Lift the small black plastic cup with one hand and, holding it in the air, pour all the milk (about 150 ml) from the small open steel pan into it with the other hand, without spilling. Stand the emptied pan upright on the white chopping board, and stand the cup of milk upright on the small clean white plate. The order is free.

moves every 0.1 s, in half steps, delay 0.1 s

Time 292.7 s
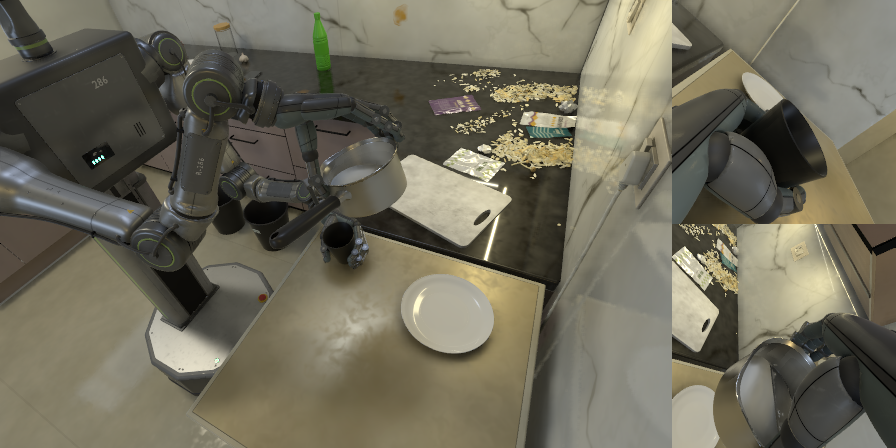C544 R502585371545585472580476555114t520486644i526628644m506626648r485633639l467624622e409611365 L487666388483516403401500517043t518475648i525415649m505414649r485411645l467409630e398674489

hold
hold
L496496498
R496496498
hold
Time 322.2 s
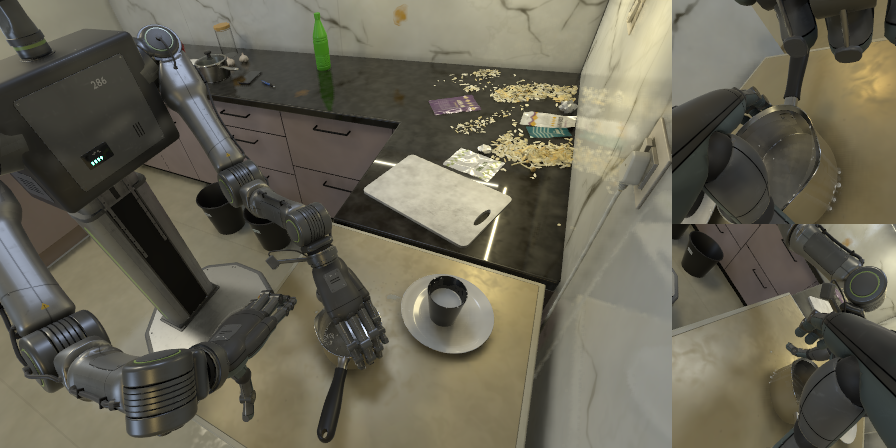C544 R455647318525597504513493599114t517462629i525649630m505650631r485650626l465645604e372627318 L487671341505599490454511588114t518539629i525351630m505350631r485350626l465355604e423637436

Lt500499501
hold
hold
L500496503i500501501m500502501r500501501l501502503
L500494503i500504504m500505505r500505505l502505506
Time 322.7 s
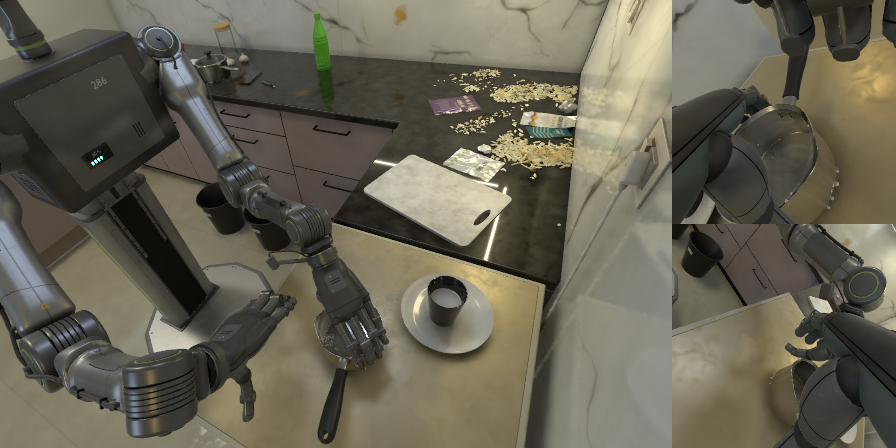C544 R455647318525597504513493599114t517462629i525649630m505650631r485650626l465645604e372627318 L487671341505599490454511588114t518538630i525351630m505350631r485350626l465355604e423637436

Li500508507m500509507r500508507l502508508
Li500508507m500510509r500510509l501509509
Li500499498m500511508r500511508l500509508
Lm500511508r500511508l500509507
Lt500498502i500503502m500500499r500501500l500501501
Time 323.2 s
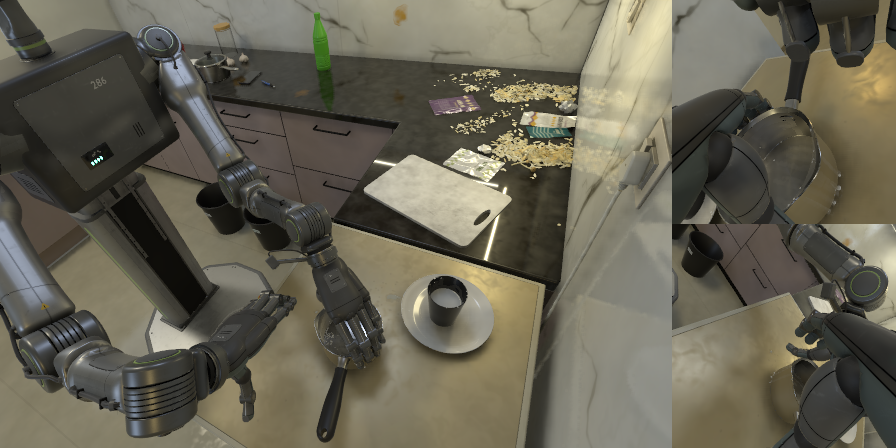C544 R455647318525597504513493599114t517462629i525649630m505650631r485650626l465645604e372627318 L487670341506599489454512588114t518539629i525354633m505362642r485362637l466369617e423637436

Lt500490507i500509506m500500498r501501500
Lt500481511i500513508m500502498r501502501
Lt500478512i500513506m500507501r501503501l501500500
L498502504t499483507i500513505m500508502r501505502l500501501
Lt498487506i499516507m500510504r500506502
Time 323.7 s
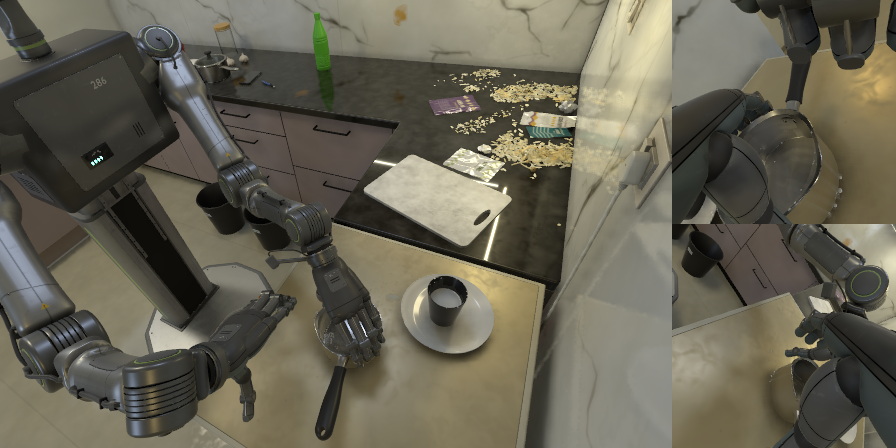C544 R455647318525597504513493599114t517462629i525649630m505650631r485650626l465645604e372627318 L487670341506599489454512588114t519523640i525362638m505365641r485363638l467368616e423637436

Lt499488505m500510504l500501501
Lt499488505i499514507m500510504l500504503
Lt500486504i500514507m500510504r501503501l500505503
Lt500486503i500515506m500510503r501503501l500506504
L497504505t500486503i499516506m500511503l500505503
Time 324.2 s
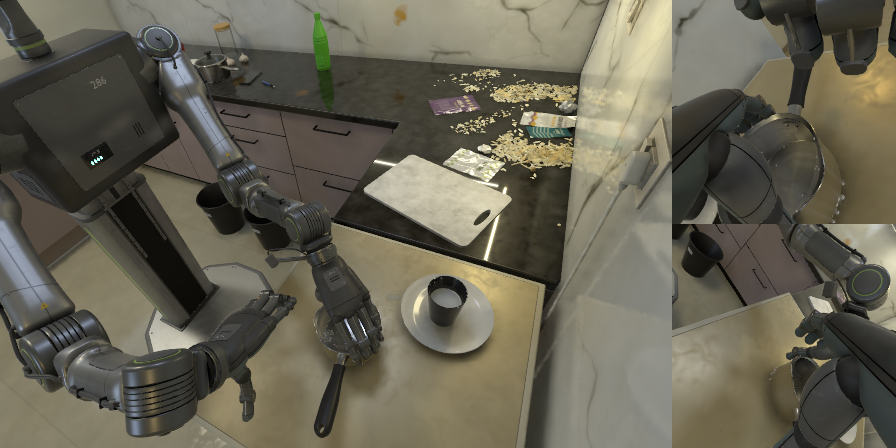C544 R455647318525597504513493599114t517462629i525649630m505650631r485650626l465645604e372627318 L487669341506599489454513588114t518518642i525366642m505371645r485368640l467374620e423637436

L497496505r500502501l500501501
L498478504i499516506r500503501l500501500
L501460507
L508442522503498500500t497492502i499513504m501510502r501504502l500501501
L521434543500496500500t496490502i499510503m501512503r501505502l500499500
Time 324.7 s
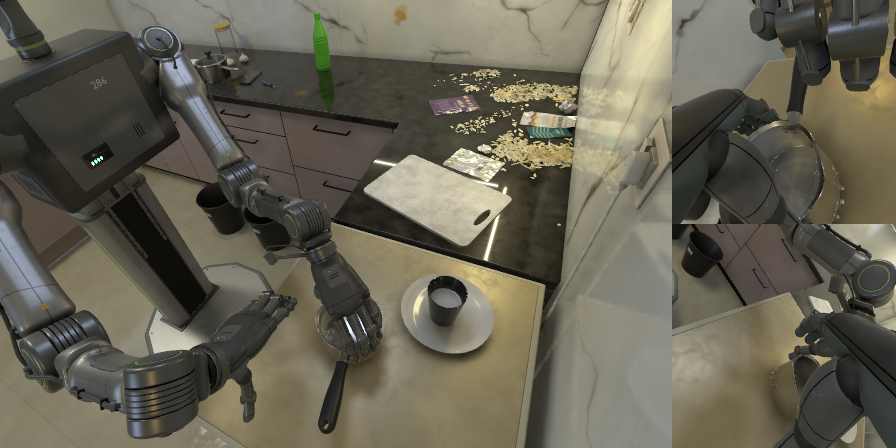C544 R455647317524597504513493599114t517462629i525649630m505650631r485650626l465645604e372627318 L488665342505599490454511588114t519512644i526376646m504374647r485370640l467376621e424636435

L538438575500494500500t496488502i499508503r501505502
L553450605500492500500m501512503r501506502l500501501
R498498504 L563464625501492502500
L567474633501492502500i498508502r501507503l500502501
L568480634501492502500
